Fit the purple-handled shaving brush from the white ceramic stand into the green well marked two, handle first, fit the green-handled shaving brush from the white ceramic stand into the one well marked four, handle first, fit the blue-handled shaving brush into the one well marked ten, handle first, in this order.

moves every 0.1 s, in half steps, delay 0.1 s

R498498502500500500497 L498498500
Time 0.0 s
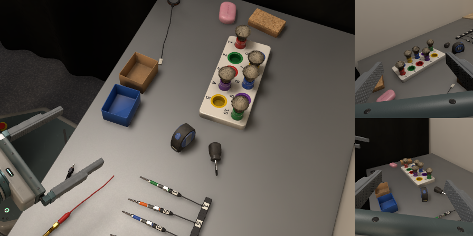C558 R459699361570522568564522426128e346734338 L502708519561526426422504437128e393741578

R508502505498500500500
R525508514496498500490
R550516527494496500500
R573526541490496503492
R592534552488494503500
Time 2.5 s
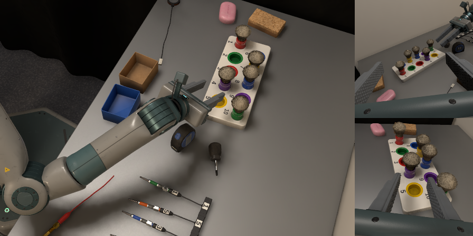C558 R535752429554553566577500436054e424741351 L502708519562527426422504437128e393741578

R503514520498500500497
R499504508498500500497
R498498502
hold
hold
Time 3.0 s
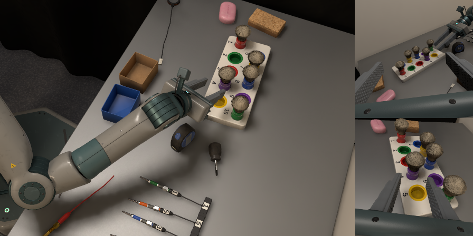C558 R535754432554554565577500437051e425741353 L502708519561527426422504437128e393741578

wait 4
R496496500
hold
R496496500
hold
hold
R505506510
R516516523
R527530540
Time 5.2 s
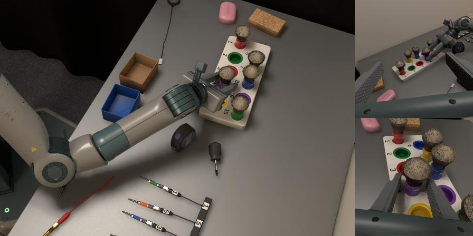C558 R547765446554554565577500436051e434745368 L502708519561526426422504437128e393741578

R498496500500500500460
R498498500500500500460
R498498502500500500461
hold
hold
R498498500
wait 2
R498480500
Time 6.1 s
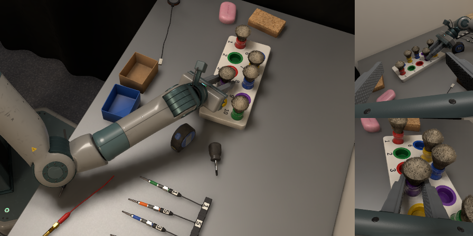C558 R547765447554554565577500436031e434745368 L502708519561526426422504437128e393741578

R498460500
R498438500
R500430504500498500500e524486502
R508436528500496500500
R518452557500492500500
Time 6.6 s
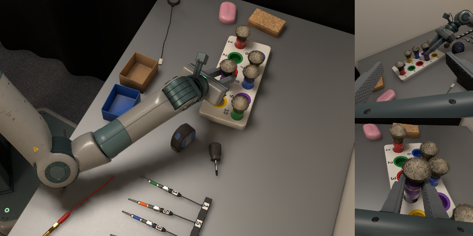C558 R547755448553554565577500437031e437743368 L502708519561526426422504437128e393741578

R528474588500486500500
R535492608500484500500
R536504612500484500500
R533512604500486500500
R521522575500490498500
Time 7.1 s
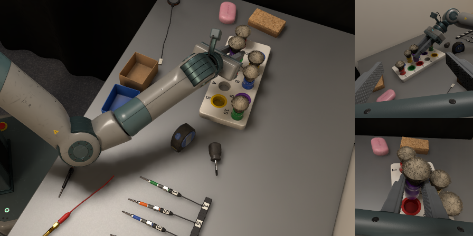C558 R554753469546554571584501445031e450739383 L502708519561527426422504437128e393741578

R511528541500494498500
R503522514
R498512502
hold
R498500500
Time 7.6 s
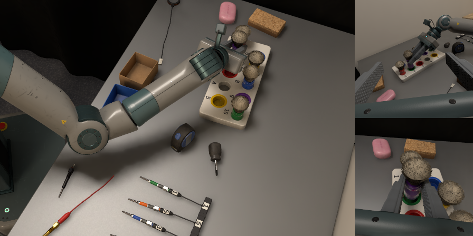C558 R556757474544554572585500447031e452738387 L502708519562526426422504437128e393741578

hold
hold
R498506500
R498518498
R498528500
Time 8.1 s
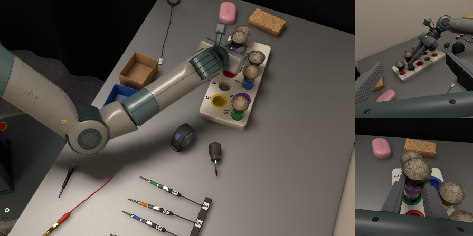C558 R556759474544554572585500447031e452739387 L502708519561526426422504437128e393741578

R498530498
R498530500
R498528498
R498518498
hold
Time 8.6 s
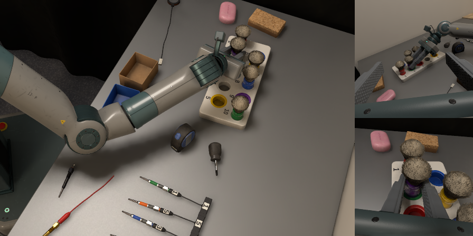C558 R556765474544554572585500447031e450740388 L502708519561526426422504437128e393741578

R498500500
hold
hold
R498500500500500500515
hold
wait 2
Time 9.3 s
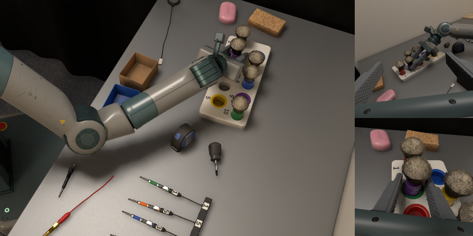C558 R556766474544554572585500447046e450740388 L502708519561526426422504437128e393741578

R493490490e500502502
R484480477
R473468458
R462458438
R452454419
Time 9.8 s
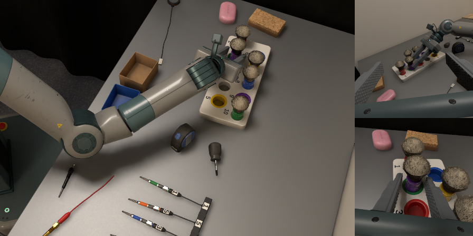C558 R553761468545554572585500447046e447741383 L502708519561526426422504437128e393741578

R445462406500502502500
R443472394500506502500
R442484386500508500500e436506410
R444492380500510500500e428504411
R447496375500512500500e424500413
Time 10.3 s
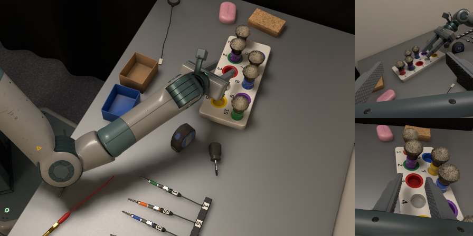C558 R541756446548554569582500443046e435742363 L502708519561526426422504437128e393741578

R457496371500516500505
R465498368500518500500
R485498373500522502503
R514498381500528502500
R538496407500528500500
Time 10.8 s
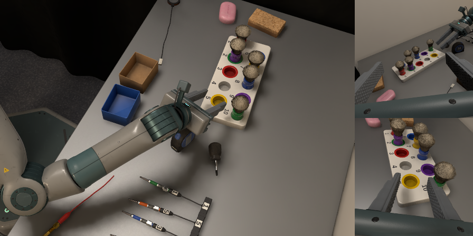C558 R536756419557554562573501432054e421740347 L502708519561526426422504437128e393741578

R548498443498524500500
R540498475498516500500
hold
R508496499
hold
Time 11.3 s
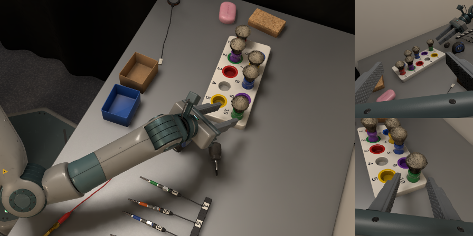C558 R544756411563555554565500424054e422739348 L502708519561527426422504437128e393741578

R498496500
hold
R500500502
R511510511
R522520523
R537532536
